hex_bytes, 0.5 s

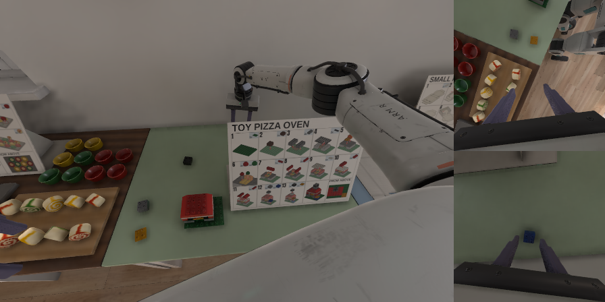R 66 483 560, 2 100 8, -99 0 15, 56. L -427 354 45, 0 100 0, 58 0 -81, 76. Base. Head -20 50. Camera 531, 0 77 64, 100 0 0

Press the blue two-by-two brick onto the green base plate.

8537F594B7FE8037E1908800800800800800800672800800800800800
